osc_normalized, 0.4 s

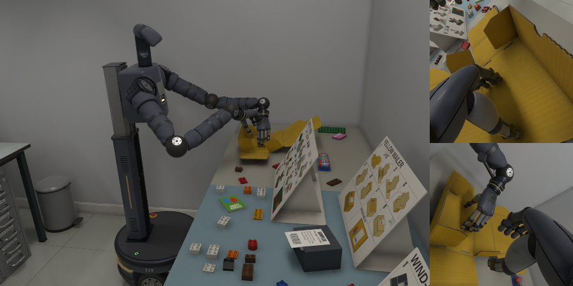R 582 -83 155, 41 23 -88, 33 86 38, 53, tips 14 13 125, 21 81 125, 4 81 125, -13 82 122, -27 83 109. L 627 93 15, 2 -2 -100, 8 100 -2, 93, tips 16 9 123, 22 -98 126, 5 -100 124, -13 -100 121, -28 -100 105. Base. Camera 550 -1775 726, -9 93 -36, 100 8 -5

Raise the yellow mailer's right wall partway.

[-0.337, -0.036, -0.078, 0.335, -0.195, -0.200, -0.33, 0.003, -0.029, 0.000, 0.000, 0.024, 0.000, -0.001, 0.023, 0.000, 0.000, 0.023, 0.000, -0.001, 0.033, -0.001, 0.000, 0.000, 0.000, 0.000, 0.000, 0.000, -0.87, 0.000, 0.000, 0.000, 0.000, 0.000, 0.000, 0.000, 0.000, 0.000, 0.000, 0.000, 0.000, 0.000, 0.000, 0.000, 0.000, 0.000, 0.000]
